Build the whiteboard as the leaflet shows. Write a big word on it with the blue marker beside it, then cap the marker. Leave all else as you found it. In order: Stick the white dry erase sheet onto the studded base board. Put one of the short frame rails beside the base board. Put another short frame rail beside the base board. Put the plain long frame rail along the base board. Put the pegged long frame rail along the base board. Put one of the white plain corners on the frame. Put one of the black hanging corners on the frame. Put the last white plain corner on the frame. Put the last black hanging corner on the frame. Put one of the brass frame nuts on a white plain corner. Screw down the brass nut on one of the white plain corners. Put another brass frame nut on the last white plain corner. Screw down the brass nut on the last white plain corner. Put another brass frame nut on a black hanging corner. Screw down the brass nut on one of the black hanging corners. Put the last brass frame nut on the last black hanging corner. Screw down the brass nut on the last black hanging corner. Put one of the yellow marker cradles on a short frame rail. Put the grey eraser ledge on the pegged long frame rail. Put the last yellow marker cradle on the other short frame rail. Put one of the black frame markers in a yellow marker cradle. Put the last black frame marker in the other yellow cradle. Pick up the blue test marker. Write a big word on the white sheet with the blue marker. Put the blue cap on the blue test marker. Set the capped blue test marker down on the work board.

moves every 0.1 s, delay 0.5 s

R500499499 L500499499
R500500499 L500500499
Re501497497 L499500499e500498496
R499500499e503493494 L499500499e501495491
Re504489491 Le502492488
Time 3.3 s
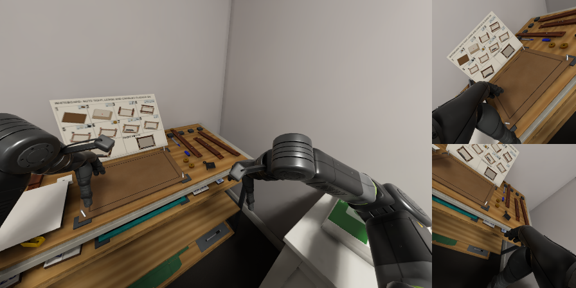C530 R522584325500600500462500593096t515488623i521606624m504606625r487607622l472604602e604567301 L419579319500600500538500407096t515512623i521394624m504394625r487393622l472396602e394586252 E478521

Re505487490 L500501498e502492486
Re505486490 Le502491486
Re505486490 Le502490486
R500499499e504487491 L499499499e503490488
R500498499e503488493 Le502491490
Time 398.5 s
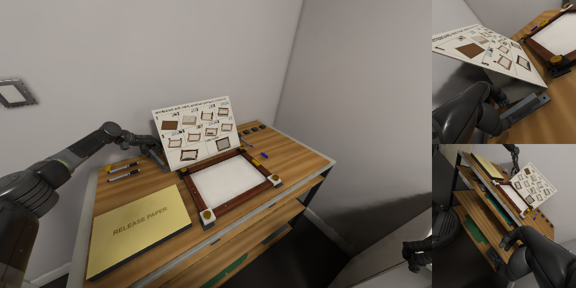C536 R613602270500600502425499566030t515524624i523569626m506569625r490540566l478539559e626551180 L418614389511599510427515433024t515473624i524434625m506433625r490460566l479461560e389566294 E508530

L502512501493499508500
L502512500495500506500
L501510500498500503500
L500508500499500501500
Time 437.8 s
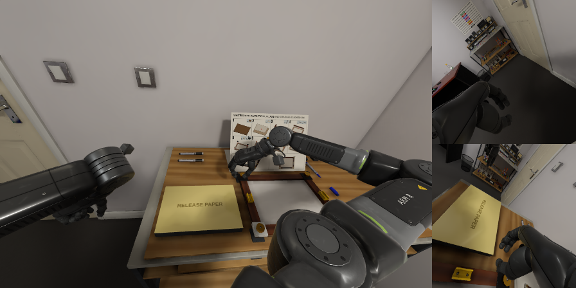C534 R529604354499600501403499522023t516529623i523567625m506567625r490540566l479539560e609551297 L419600305495600501600505503017t515469624i523437625m506437625r490460566l479461559e404546239 E450530

R474499532500519499500
R475499532500519499500
R475499532501520500500
R475499531501520500500
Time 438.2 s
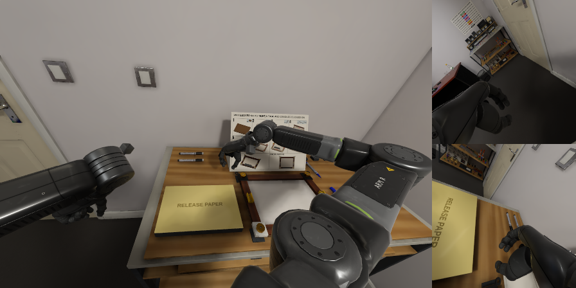C534 R518604368499600500413499548026t515526624i523567626m506567626r490540566l479539560e603549309 L419600305495600501600505503017t515469624i523437625m506437625r490460566l479461559e404546239 E450530

R474499531501520500500
R474499532501519499500
R475499532501519499500
R475500531500519499500e460507523
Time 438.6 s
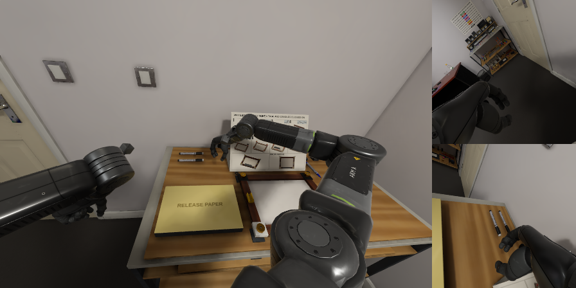C534 R507604381500600500429500570026t515526624i523567626m506567626r490540566l479539560e593552322 L419600305495600501600505503017t515469624i523437625m506437625r490460566l479461559e404546239 E450530

R475504531500519500500
R476510530501519500500
R479522526501517499500
R483527522501514499500
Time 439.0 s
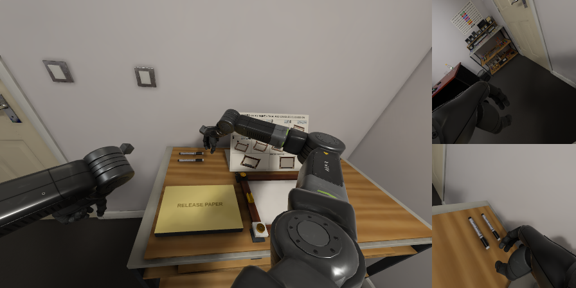C534 R496604395500600500451500587026t515526624i523567626m506567626r490540566l479539560e579557334 L419600305495600501600505503017t515469624i523437625m506437625r490460566l479461559e404546239 E450530

R489525515501510499500
R494519509501506500500
R498511503
R500505500
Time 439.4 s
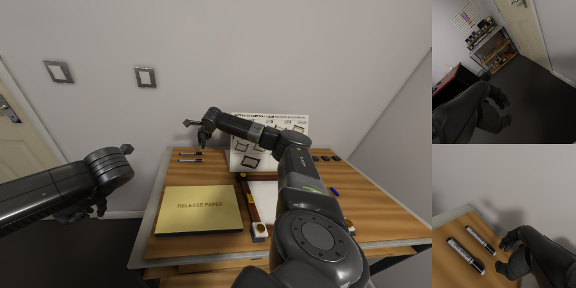C534 R485609409499600499479501598026t515526624i523567626m506567626r490540566l479539560e558562344 L419601305495600501600505503017t515469624i523437625m506437625r490460566l479461559e404546239 E450530

hold
hold
hold
hold
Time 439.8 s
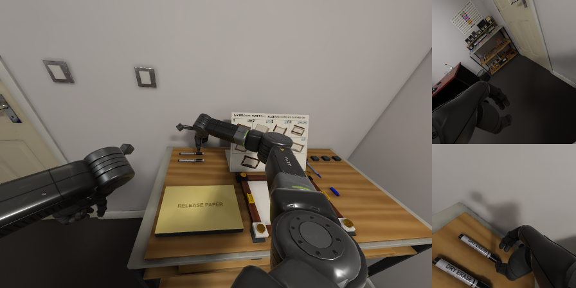C534 R482618414500600500489500599026t515526624i523567626m506567626r490540566l479539560e551565346 L419601305495600501600505503017t515469624i523437625m506437625r490460566l479461559e404546238 E450530

hold
R501498498
hold
R501498498
R500498498
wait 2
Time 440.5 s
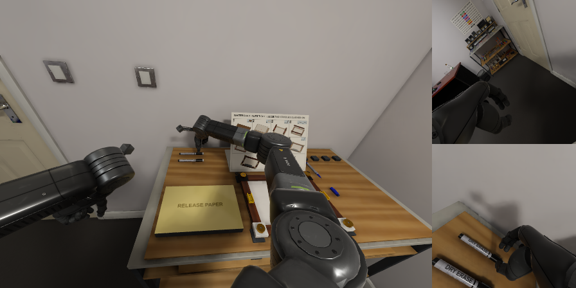C534 R481618414500600500489500599026t515526624i523567626m506567626r490540566l479539560e551565346 L419601305495600501600505503017t515469624i523437625m506437625r490460566l479461559e404546239 E450530

R500501498500501500500
R500505498
R501510498
R501513498
R501512498
R500510498
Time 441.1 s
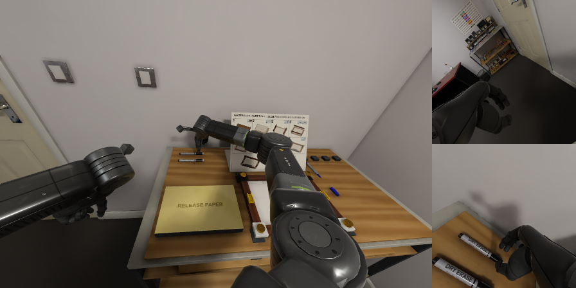C534 R482618414500600500489500599026t515526624i523567626m506567626r490540566l479539560e551565346 L419601305495600501600505503017t515469624i523437625m506437625r490460566l479461559e404546239 E450530

R500506499
R500503499
R501501499
hold
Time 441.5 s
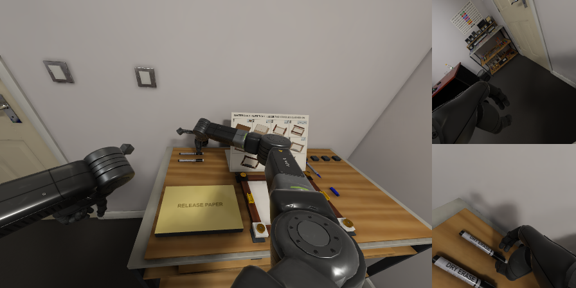C534 R482623414500600500489500599026t515526624i523567626m506567626r490540566l479539560e551567345 L419601305495600501600505503017t515469624i523437625m506437625r490460566l479461559e404546239 E450530

R501500498500500499500i501501500
Rt500503500i501497500m500497500
Rt500505500i500494500m500495500
Rm500495500
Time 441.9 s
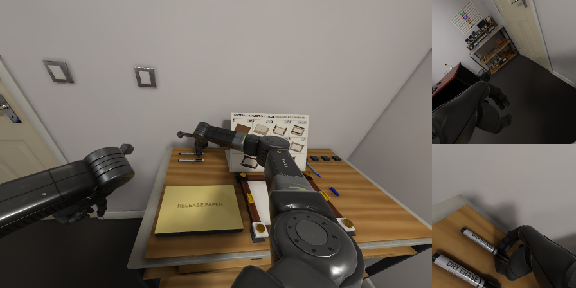C534 R482626414500600500489500599026t515526624i523567626m506567625r490540566l479539560e551568345 L419601305495600501600505503017t515469624i523437625m506437625r490460566l479461559e404546239 E450530

Rt500504500i499493500m500495500
Rt500504500i500492499m500495500
Rt500504500i500492499m500494500
Rt500499500i500491499m500499500
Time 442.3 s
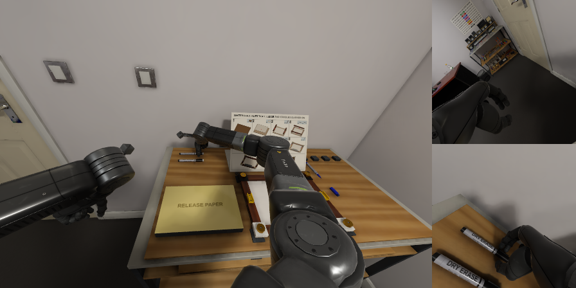C534 R482626414500600500489500599024t515527624i524566626m506566625r490540566l479539560e551568346 L419601305495600501600505503017t515469624i523437625m506437625r490460566l479461559e404546239 E450530

R500501498t500504499i499497499m500498499r500500499
Rt501509497i499496498m500497498r500500497l500501498
Rt501511497m500496498l501500497
Rt501511497i499495498r500500497l501500497
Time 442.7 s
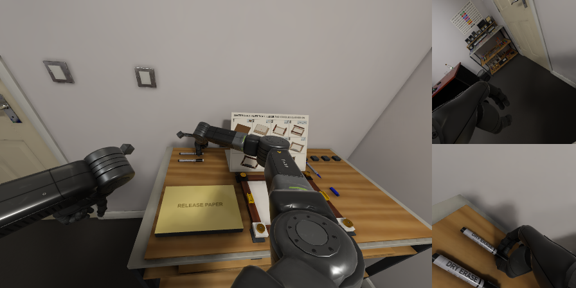C534 R482626414500600500490500599014t515532625i524561626m506560626r490540566l479539560e551568345 L419601305495600501600505503017t515469624i523437625m506437625r490460566l479461559e404546239 E450530

Rr500500497l501501497
Rm499496499r500500497l501501497
Rt501508498r500500497
Rr500500497l500500498
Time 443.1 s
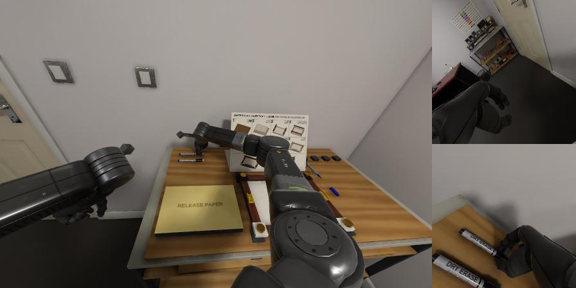C534 R482626414500600500490500599012t515532624i524559626m507559625r490540565l479539559e550568346 L419601305495600501600505503017t515469624i523437625m506437625r490460566l479461559e404546239 E450530

hold
Rm500496498r500501497l500500498
R501498498
R501495498
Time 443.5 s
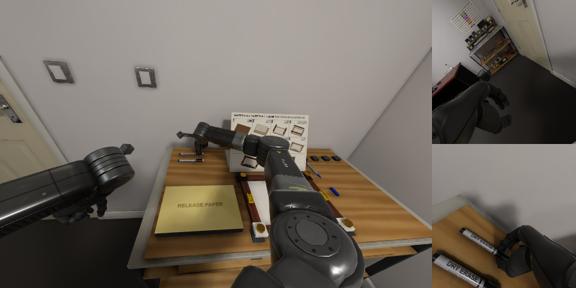C534 R482626414500600500489500599010t515533624i524559625m506559625r490540561l479540555e550568346 L419601305495600501600505503017t515469624i523437625m506437625r490460566l479461559e404546239 E450530

R501487498t501509498r499501499l500501499
R502478498
R504470494500497500500
R508465489500493500500r500501499l500501499
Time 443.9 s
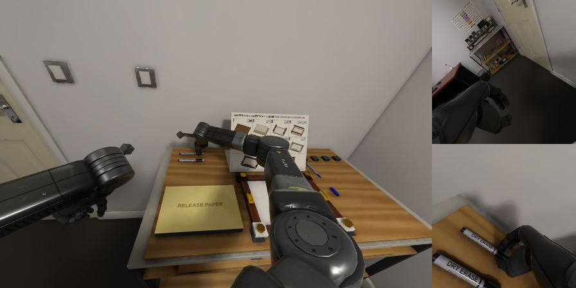C534 R482626414500600500489500599010t515533624i524559625m506558625r490540558l479540553e550568346 L419601305495600501600505503017t515469624i523437625m506437625r490460566l479461559e404546239 E450530

R514463484500490500500
R519465478500486500500
R522473474500484500500
R524483473500482500500
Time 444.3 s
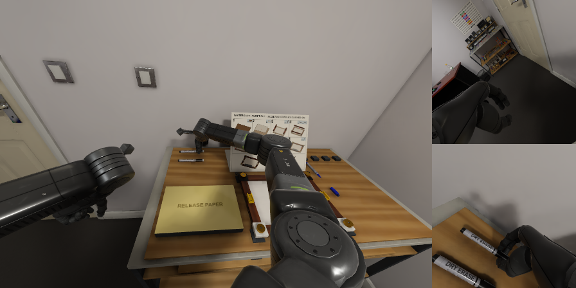C534 R483619413500600500488500599010t515533624i524558625m506558625r490541557l478541551e553566345 L419601305495600501600505503017t515469624i523437625m506437625r490460566l479461559e404546238 E450530

R524492472500481500500
R525497471499481500500
R525499471499481500500
R525499471499481500500
